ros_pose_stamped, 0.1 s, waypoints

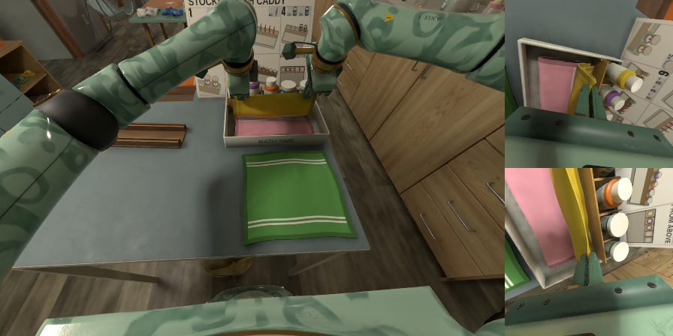R 637 -197 112, 43 0 -90, 90 -1 43, 4. L 640 -3 114, 45 -2 -90, 90 -1 45, 4. Base. Head -4 55. Camera 172 -5 411, 57 -4 -82, -7 -100 0
right_pose: {position: {x: 0.6369, y: -0.1968, z: 0.1122}, orientation: {x: 0.693, y: 0.686, z: 0.156, w: 0.156}}
right_gripper: {position: 0.0043}
left_pose: {position: {x: 0.6396, y: -0.0033, z: 0.1145}, orientation: {x: 0.691, y: 0.685, z: 0.157, w: 0.167}}
left_gripper: {position: 0.0041}
base: {forward: 0.0000, left: 0.0000, turn_left: 0.000}
head: {pan: -0.069, tilt: 0.958}

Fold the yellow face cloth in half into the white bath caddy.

right_pose: {position: {x: 0.6257, y: -0.1961, z: 0.1015}, orientation: {x: 0.690, y: 0.683, z: 0.171, w: 0.169}}
right_gripper: {position: 0.0023}
left_pose: {position: {x: 0.6284, y: -0.0025, z: 0.1028}, orientation: {x: 0.689, y: 0.682, z: 0.170, w: 0.175}}
left_gripper: {position: 0.0016}
base: {forward: -0.0002, left: -0.0002, turn_left: 0.000}
head: {pan: -0.066, tilt: 0.958}
